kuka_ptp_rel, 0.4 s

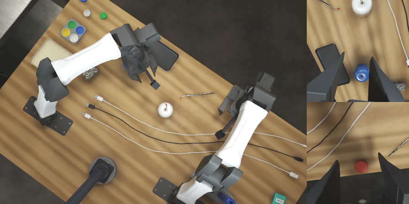R joints 0 28 69 86 91 4, 400 -298 127, -4 -2 -100, 5 100 -2, 75. L joints 29 26 68 81 76 86, 370 31 158, -4 -25 -97, -83 55 -11, 50. Camera 184 -101 1281, 11 6 -99, 53 -85 1

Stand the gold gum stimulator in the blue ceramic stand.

L: PTP_REL {A1 7.81, A2 1.11, A3 -2.56, A4 0.14, A5 -3.79, A6 21.59}
L: GRIP(50.1)
